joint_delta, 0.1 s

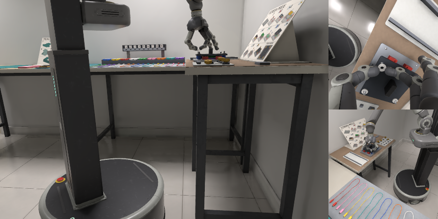R joints 7 37 9 109 -21 35 12, 604 -3 914, 9 -2 -100, 98 -19 10, 12, tips 0 -21 158, 30 100 174, 0 14 161, -30 100 173. Torso joints 815. Base. Camera -254 -997 909, 51 82 -26, 85 -53 -2

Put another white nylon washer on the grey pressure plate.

R496504497496498501502488t500504498i500500500m500494497r500500500 B500500500
